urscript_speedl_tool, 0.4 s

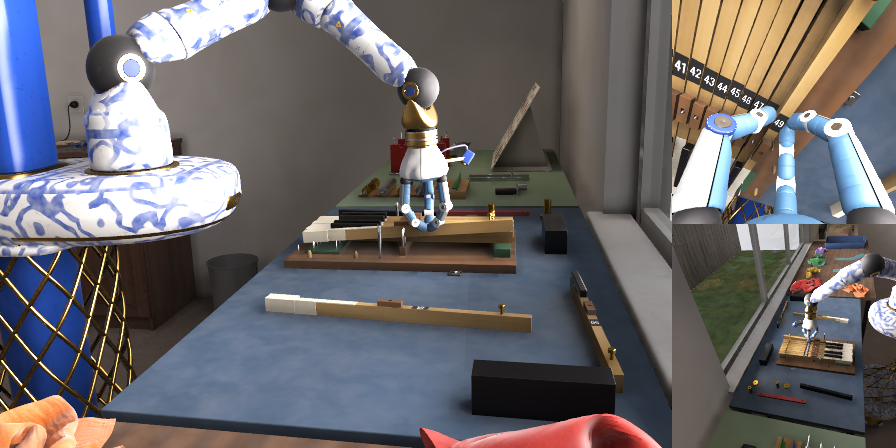R 157 303 1251, 5 100 2, -24 3 -97, 10, tips 0 -18 146, 7 8 143, -7 8 143. Base. Camera 1137, -1 23 97, 100 5 0

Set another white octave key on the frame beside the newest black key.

speedl(in_tool([0.000, 0.000, -0.002, 0.00, 0.00, 0.00]), a=5)
rq_move(207)
set_thumb([0.000, -0.022, 0.001])
set_index([0.027, 0.011, 0.006])
set_middle([-0.028, 0.011, 0.006])
set_base([0.000, 0.000, 0.000])
